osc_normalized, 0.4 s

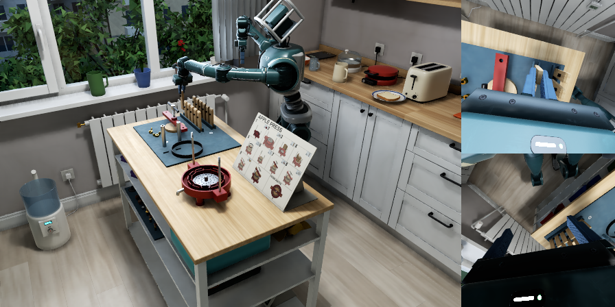R 249 -151 360, -1 0 -100, -1 100 0, 110. L 620 -78 183, 17 -30 -94, -87 -50 0, 11. Base. Camera 315 2151 1000, 0 -87 -49, -100 0 -1

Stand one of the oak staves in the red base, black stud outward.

[0.000, 0.000, 0.000, 0.000, 0.000, 0.000, -1.00, -0.021, 0.076, 0.550, -0.001, -0.003, 0.014, 1.00, 0.000, 0.000, 0.000]
